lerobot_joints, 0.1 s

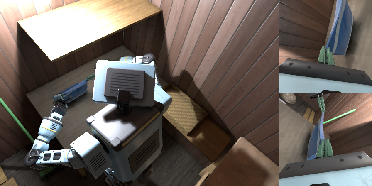R joints 110 46 -119 91 20 25 2, 580 -124 246, 36 89 -29, 54 6 84, 3. L joints 70 43 -63 114 26 -50 -31, 579 115 243, 78 -43 -46, -51 1 -86, 3. Torso joints 480. Base. Camera -294 366 1446, 35 -47 -81, -70 -70 11
{"right_j1.pos": 109.8, "right_j2.pos": 46.3, "right_j3.pos": -119.1, "right_j4.pos": 90.5, "right_j5.pos": 20.0, "right_j6.pos": 25.2, "right_j7.pos": 1.8, "right_grip.pos": 3, "left_j1.pos": 69.6, "left_j2.pos": 43.3, "left_j3.pos": -62.9, "left_j4.pos": 114.1, "left_j5.pos": 26.2, "left_j6.pos": -49.8, "left_j7.pos": -30.7, "left_grip.pos": 2, "t1.pos": 479.9, "forward.pos": 0.0, "left.pos": 0.0, "turn_left.pos": 0.0}

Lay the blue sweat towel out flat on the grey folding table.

{"right_j1.pos": 108.8, "right_j2.pos": 47.5, "right_j3.pos": -120.9, "right_j4.pos": 93.4, "right_j5.pos": 18.5, "right_j6.pos": 25.3, "right_j7.pos": 1.6, "right_grip.pos": 5, "left_j1.pos": 66.2, "left_j2.pos": 44.8, "left_j3.pos": -63.7, "left_j4.pos": 117.5, "left_j5.pos": 24.4, "left_j6.pos": -50.9, "left_j7.pos": -29.3, "left_grip.pos": 0, "t1.pos": 480.0, "forward.pos": 0.0, "left.pos": -0.1, "turn_left.pos": 0.0}
